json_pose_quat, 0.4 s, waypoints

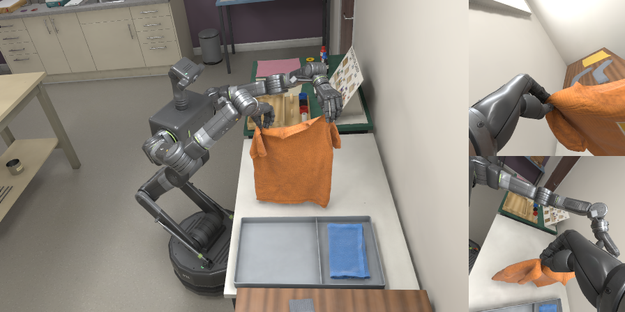R 471 -47 442, -1 13 -99, -8 99 13, 0, tips 14 43 125, 22 51 126, 2 51 126, -13 47 122, -28 49 109. L 697 79 445, 32 -42 -85, -62 58 -52, 0, tips 15 -39 125, 22 -51 126, 5 -49 126, -13 -47 121, -27 -49 110. Base. Camera 1165 -1134 1305, -49 62 -61, 84 53 -13
{"right": {"position": [0.471, -0.047, 0.442], "rotation": [0.000, 0.041, -0.997, -0.068], "gripper": 0.000, "thumb": [0.014, 0.043, 0.125], "index": [0.022, 0.051, 0.126], "middle": [0.002, 0.051, 0.126], "ring": [-0.013, 0.047, 0.122], "little": [-0.028, 0.049, 0.109]}, "left": {"position": [0.697, 0.079, 0.445], "rotation": [0.071, -0.374, 0.886, -0.266], "gripper": 0.000, "thumb": [0.015, -0.039, 0.125], "index": [0.022, -0.051, 0.126], "middle": [0.005, -0.049, 0.126], "ring": [-0.013, -0.047, 0.121], "little": [-0.027, -0.049, 0.110]}, "base": [0.000, 0.000, 0.000]}

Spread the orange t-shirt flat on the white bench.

{"right": {"position": [0.473, -0.049, 0.445], "rotation": [0.000, 0.036, -0.997, -0.068], "thumb": [0.020, 0.079, 0.105], "index": [0.018, 0.029, 0.115], "middle": [0.005, 0.040, 0.119]}, "left": {"position": [0.698, 0.076, 0.448], "rotation": [0.071, -0.373, 0.885, -0.270], "thumb": [0.019, -0.074, 0.105], "index": [0.019, -0.030, 0.116], "middle": [0.005, -0.036, 0.120], "ring": [-0.013, -0.046, 0.121]}}
